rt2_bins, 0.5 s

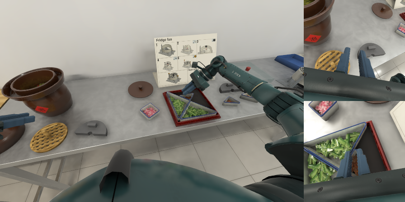R 552 -305 70, 7 63 -77, 99 -11 0, 13. L 422 338 189, 65 -45 -62, -57 -82 0, 21. Base. Camera 108 -17 509, 68 -15 -72, -22 -98 0

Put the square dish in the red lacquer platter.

0 108 175 128 141 127 60 224 128 128 128 128 128 128 207 128 128 128
